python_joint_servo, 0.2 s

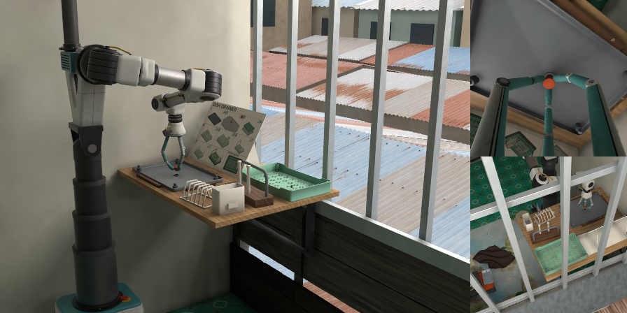R joints 79 5 -108 103 73 -73 7, 428 180 41, 0 0 -100, -9 100 0, 19, tips 0 -15 199, 14 8 199, -14 8 199. Torso joints 433. Base. Camera -585 -2059 751, 49 83 -26, 86 -50 0
arm.servo_j([1.375, 0.092, -1.883, 1.797, 1.277, -1.279, 0.123])
arm.gripper.move(0.019)
arm.move_thumb(0.000, -0.015, 0.199)
arm.move_index(0.014, 0.008, 0.199)
arm.move_middle(-0.014, 0.008, 0.199)
torso.move(0.433)
base.move(0.000, 0.000, 0.000)

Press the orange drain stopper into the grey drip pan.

arm.servo_j([1.372, 0.090, -1.883, 1.797, 1.272, -1.275, 0.123])
arm.gripper.move(0.004)
arm.move_thumb(0.000, -0.005, 0.196)
arm.move_index(0.001, 0.001, 0.194)
arm.move_middle(-0.001, 0.001, 0.194)
